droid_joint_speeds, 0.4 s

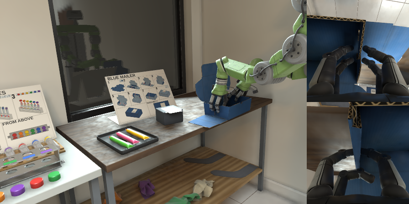R joints 2 -11 48 60 26 -78 -73, 612 -201 55, 51 5 -86, -6 100 2, 3, tips 19 -11 136, 18 8 142, -18 58 147, -18 22 96. L joints -20 11 33 55 32 -111 -29, 573 38 52, 15 1 -99, -9 100 0, 20, tips 18 19 146, 18 -18 147, -18 -18 147, -18 18 146. Torso joints 722. Base. Camera -193 1085 426, 77 -59 -24, -62 -78 -7

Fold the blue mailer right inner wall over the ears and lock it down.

[0.01, 0.05, -0.12, -0.07, -0.05, 0.18, -0.08, 1.00, -0.004, -0.017, 0.008, 0.000, 0.000, 0.000, 0.000, 0.000, 0.000, 0.000, -0.006, 0.009, 0.00, 0.02, -0.01, -0.02, 0.00, 0.01, -0.01, 0.84, 0.000, 0.000, 0.000, 0.000, 0.000, 0.000, 0.000, 0.000, 0.000, 0.000, 0.000, 0.000, -0.001, 0.000, 0.000, 0.000]
